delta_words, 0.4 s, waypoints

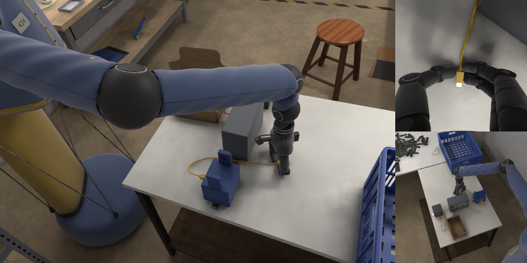R 171 892 610, 0 100 0, -2 0 100, 11, tips 0 -21 158, 15 10 160, -15 16 160. Base. Camera 894, -9 75 66, 99 12 0

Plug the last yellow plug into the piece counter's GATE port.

R up 3 tipaway 0 close 11t500513494i500493496m500491496 B500500500
